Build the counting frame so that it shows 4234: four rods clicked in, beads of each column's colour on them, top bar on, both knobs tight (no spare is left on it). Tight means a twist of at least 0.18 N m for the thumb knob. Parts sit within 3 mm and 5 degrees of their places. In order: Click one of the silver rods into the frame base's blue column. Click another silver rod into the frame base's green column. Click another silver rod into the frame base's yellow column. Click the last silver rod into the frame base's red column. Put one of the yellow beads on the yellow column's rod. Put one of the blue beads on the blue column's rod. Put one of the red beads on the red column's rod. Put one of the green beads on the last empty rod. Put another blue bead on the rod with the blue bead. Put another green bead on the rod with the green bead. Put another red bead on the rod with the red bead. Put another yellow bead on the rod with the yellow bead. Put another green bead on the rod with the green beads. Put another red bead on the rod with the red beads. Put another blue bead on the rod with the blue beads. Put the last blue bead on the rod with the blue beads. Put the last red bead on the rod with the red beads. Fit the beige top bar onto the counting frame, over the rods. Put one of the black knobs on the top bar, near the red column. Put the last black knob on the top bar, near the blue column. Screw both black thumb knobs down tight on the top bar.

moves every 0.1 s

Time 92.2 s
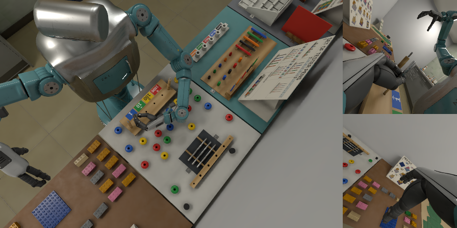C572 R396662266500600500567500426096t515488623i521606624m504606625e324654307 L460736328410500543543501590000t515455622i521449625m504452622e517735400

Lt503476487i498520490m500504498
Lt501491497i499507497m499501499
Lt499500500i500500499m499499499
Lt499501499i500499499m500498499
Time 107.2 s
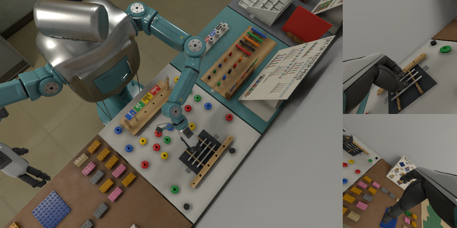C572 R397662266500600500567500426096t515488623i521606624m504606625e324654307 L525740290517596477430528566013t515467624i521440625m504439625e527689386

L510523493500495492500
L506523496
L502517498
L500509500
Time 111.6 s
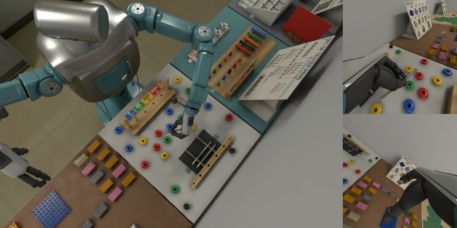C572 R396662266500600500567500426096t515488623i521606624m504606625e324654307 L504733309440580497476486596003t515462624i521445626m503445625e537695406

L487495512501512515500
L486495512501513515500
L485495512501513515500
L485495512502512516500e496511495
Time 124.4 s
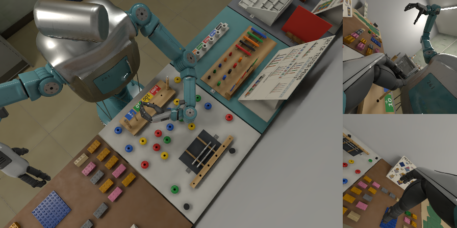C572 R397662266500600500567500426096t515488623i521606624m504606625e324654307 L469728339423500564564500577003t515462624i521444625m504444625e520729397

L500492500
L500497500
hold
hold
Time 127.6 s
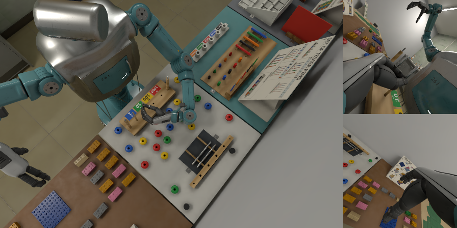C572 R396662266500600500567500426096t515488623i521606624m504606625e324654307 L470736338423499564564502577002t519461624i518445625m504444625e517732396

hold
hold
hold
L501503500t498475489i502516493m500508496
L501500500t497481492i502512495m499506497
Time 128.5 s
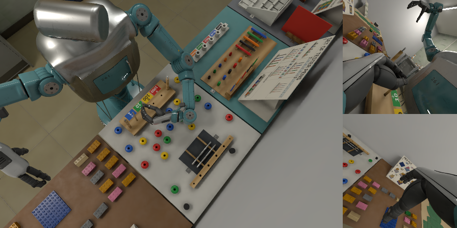C572 R397662266500600500567500426096t515488623i521606624m504606625e324654307 L470736338423499564564500577003t518462625i520444625m504444625e517732397

L500494501t498493498i500504499m500502499
L499494501t500494498
L499495501t502495498
Li500504499
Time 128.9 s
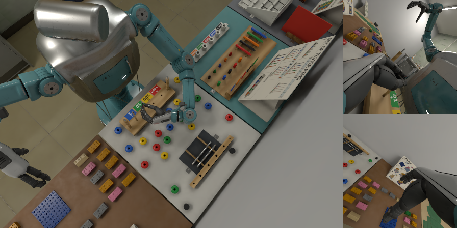C572 R397662266500600500567500426096t515488623i521606624m504606625e324654307 L470734339423500564564500577004t515463625i520444626m504443625e518732397

Lt502495499i500503499
hold
Lt502496499i500502499m500501499
L500499500t501499500i500501500m500501500
Lt500501500i500499500m500499500
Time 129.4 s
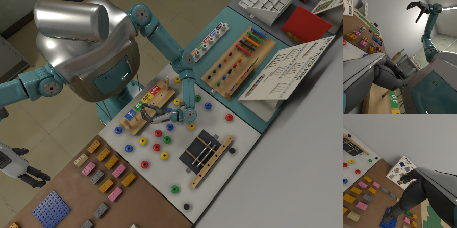C572 R397662266500600500567500426096t515488623i521606624m504606625e324654307 L470734339423500564564500577005t515463625i521443626m504443625e518731397

Lt500502500i500499500m500499500
L501499499t500502500i500498500m500498500
L505497497t500503500i500497500m500497500
L508492493i500497500e503491493
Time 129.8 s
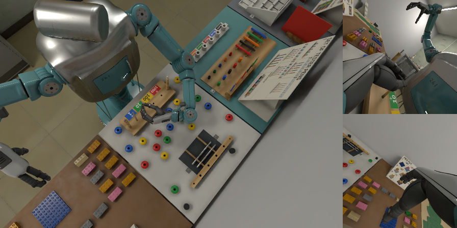C572 R397662266500600500567500426096t515488623i521606624m504606625e324654307 L471733338423499564564500577010t515465625i521441626m504441625e518731397

L511483490e504486490
L515476488500499499500e505483489
L519479485499495494500
L521488483499491489500
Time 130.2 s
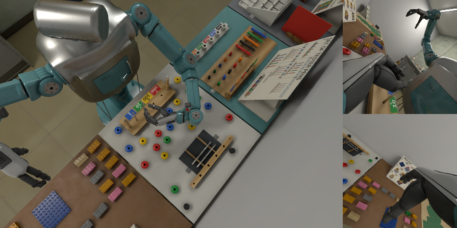C572 R396662266500600500567500426096t515488623i521606624m504606625e324654307 L476726334422501563563500578013t515467625i521439626m504439625e520724393

L522496483499489486500
L521501485499489486500
L519504486500488486500
L518504486500488485500
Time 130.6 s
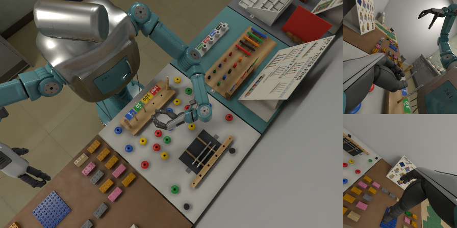C572 R397662266500600500567500426096t515488623i521606624m504606625e324654307 L485725326414520548547488588013t515467625i521439626m504439625e525717394

L517503487499488485500
L516503487499489485500
L516504488499489485500e511485509
L516503488499488485500
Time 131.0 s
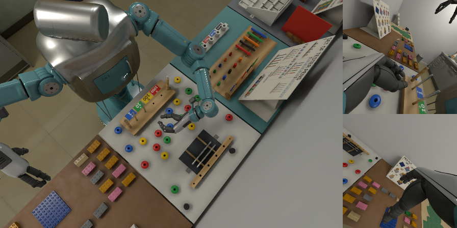C572 R397662266500600500567500426096t515488623i521606624m504606625e324654307 L491727320414537535530482593013t515467625i521439626m504439625e529712396

L516503488499488486500
L515503488499488486500
L514503488499488485500
L514503489499489485500
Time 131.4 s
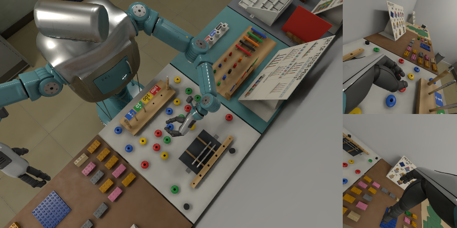C572 R396662266500600500567500426096t515488623i521606624m504606625e324654307 L499730314420557518506478597013t515467625i521439626m504439625e533707400

L513503489499489485500
L513504488499488485500
L513503488499488485500
L513503488499488485500
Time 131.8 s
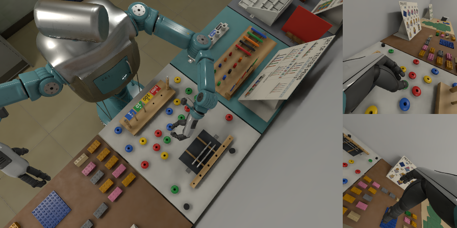C572 R397662266500600500567500426096t515488623i521606624m504606625e324654307 L505732308433574505486481597013t515467625i521439626m504439625e535702402

L513503489499489485500
L514503489499489485500
L514503488499488485500e500485497
L513504487499488486500e499485495
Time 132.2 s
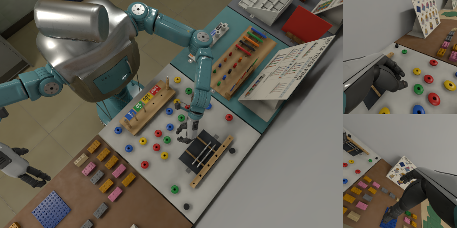C572 R397662266500600500567500426096t515488623i521606624m504606625e324654307 L512734303450587494466487593013t515467625i521439626m504439625e535696401

L512504487499489486500
L513505487499489485500
L513504487499488485500
L514504487499488485500
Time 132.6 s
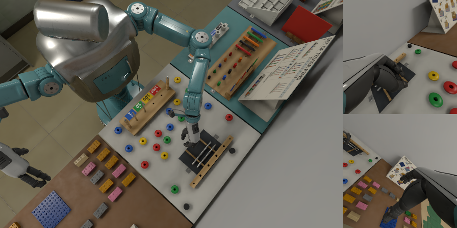C572 R397663266500600500567500426096t515488623i521606624m504606625e324654307 L518736297471595486449497586013t515467625i521439626m504439625e534692397

L514505486499489485500
L515505485499488485500
L515506485499488485500
L515506485499489485500
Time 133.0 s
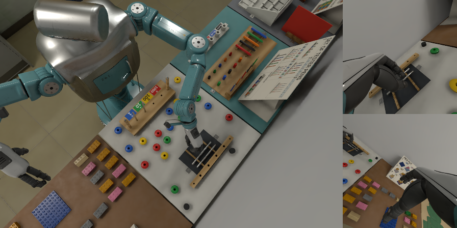C572 R397662266500600500567500426096t515488623i521606624m504606625e324654307 L524738291492598482437509577013t515467625i521439626m504439625e530691390

L515506484499489485500
L515508484499489486500
L512516487500492489500e484506481
L509524491500495493500e487510486
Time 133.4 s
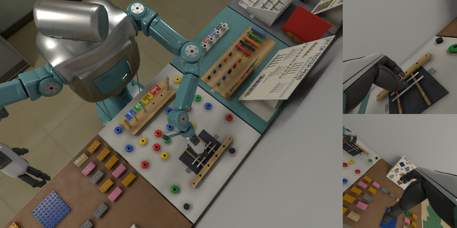C572 R396663266500600500567500426096t515488623i521606624m504606625e324654307 L532742284516597482429524566013t515467625i521439626m504439625e523693381

L505522495499497496500e492511492
L502516498
L500509500
hold
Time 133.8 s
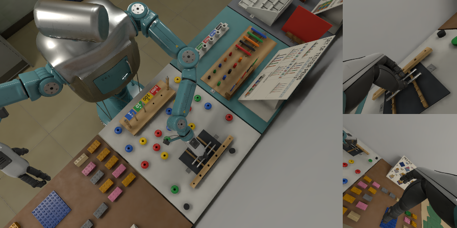C572 R397662266500600500567500426096t515488623i521606624m504606625e324654307 L534749283520596481428528564013t515467625i521439626m504439625e521696379

hold
hold
L501504500
L503508499501500500500
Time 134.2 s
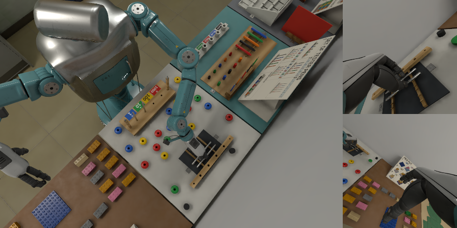C572 R396662266500600500567500426096t515488623i521606624m504606625e324654307 L534750283520596481428527564013t515467625i521439626m504439625e521697379

L503513498
L503515498
L503513498
L502509498
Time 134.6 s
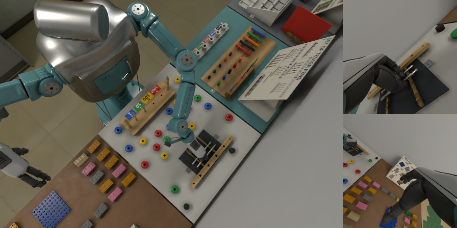C572 R397662266500600500567500426096t515488623i521606624m504606625e324654307 L535755282520596482428527564013t515467625i521439626m504439625e519700378

L501505499
hold
hold
Lt501496500i500505500m500503500
Lt501493500i500507500m500505500
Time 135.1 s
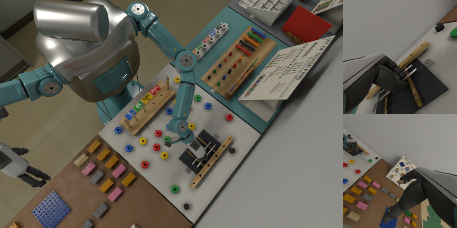C572 R396662266500600500567500426096t515488623i521606624m504606625e324654307 L535756282520596482428527564009t515465625i521441626m504441626e518701378

L501502500i500507500m500506500
L501502500t500499499i500507499m500506499
Lt501498499i500504499m500501500
Lt501490497i500506498m500501499
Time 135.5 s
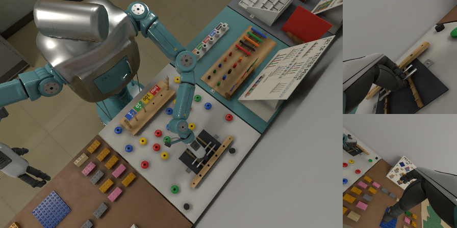C572 R396662266500600500567500426096t515488623i521606624m504606625e324654307 L535756282520596482428527564005t515465625i521445626m504445626e518701378

Lt501484496i500508497m500502499
Lt502481494i499510496m500504498
Li499511496
hold
Lt502484495
hold
L501500500
L501494500
L500485500
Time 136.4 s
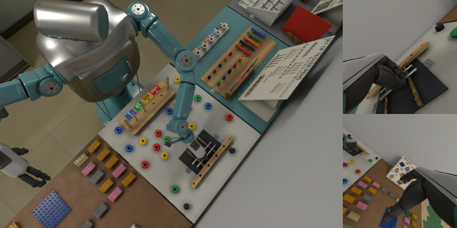C572 R397663266500600500567500426096t515488623i521606624m504606625e324654307 L535756282520596482428527564003t515463625i522445626m504444625e519700378

L498474503500502501500
L495468507500504504500e514479512
L491473514500507509500
L486482520501510513500
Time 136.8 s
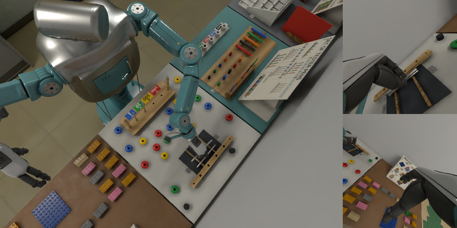C572 R396662266500600500567500426096t515488623i521606624m504606625e324654307 L533744285513597481430523568003t515463625i522445626m504444626e524693383

L485488522501511515500
L485490522501512515500
L485492521501512516500
L486493520501512516500
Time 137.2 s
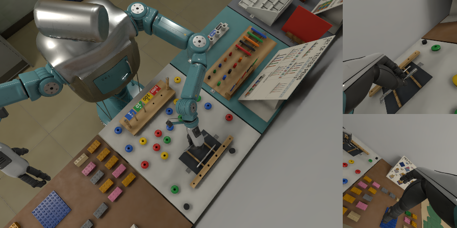C572 R396662266500600500567500426096t515488623i521606624m504606625e324654307 L526740294489598482439508579003t515463625i522445626m504444626e532692394

L486493519501512516500
L487493519502513516500e508499518
L487494518502513516500
L487494518501512515500
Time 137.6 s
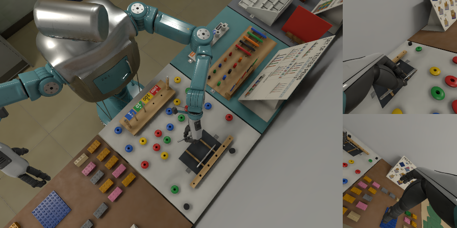C572 R396662266500600500567500426096t515488623i521606624m504606625e324654307 L519736302465593488455494589003t515463625i522445626m504444626e536692403

L487495518501512515500
L488494517501512516500
L488495517501512516500
L488495517501512515500
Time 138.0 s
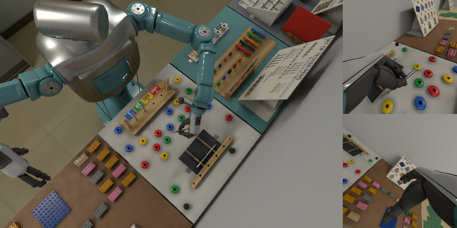C572 R397662266500600500567500426096t515488623i521606624m504606625e324654307 L513734310444583497473485595003t515463625i522445626m504444626e537697407

L488495516501512515500
L488495516502512516500
L487495516502512516500
L487495516501512515500
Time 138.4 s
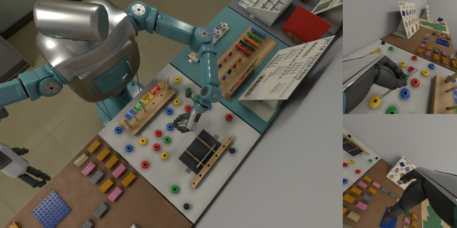C572 R397662266500600500567500426096t515488623i521606624m504606625e324654307 L507731318428568510494479598003t515463625i522445626m504444626e537702409

L487495516501512515500
L486496516501512515500
L486496516501512515500
L485495517502512515500
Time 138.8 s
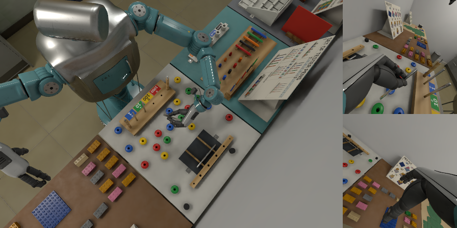C572 R397662266500600500567500426096t515488623i521606624m504606625e324654307 L501728325417551524516480597003t515463625i522445626m504444626e535707408

L485495517502512515500e497509497
L485495517501512515500e496509497
L485495518501512515500
L484494518501512515500
